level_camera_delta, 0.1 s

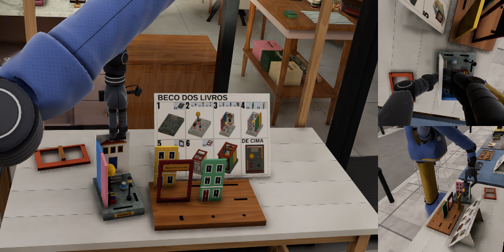R -171 793 1324, 2 100 -2, 31 -3 -95, 1, tips 0 -14 176, 15 10 178, -15 11 178. Base. Camera 993, 4 49 87, 100 -8 0

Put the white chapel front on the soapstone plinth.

R500504501500500500499t500526486i500476488m500479489
